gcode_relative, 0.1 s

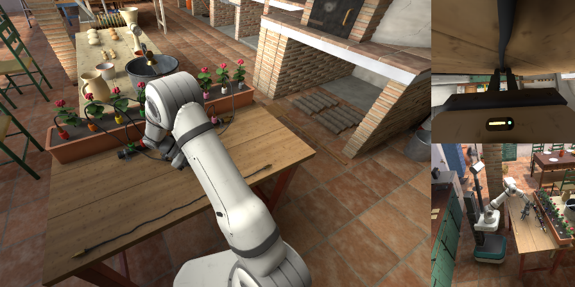R 490 66 815, -35 -74 -58, 90 -43 0, 13. Base. Camera 2 131 1447, 68 -16 -71, -23 -97 0

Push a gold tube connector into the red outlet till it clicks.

G91 G1 X-0.2 Y0.3 Z1.7 A0.0 B0.0 C0.0 S0.0
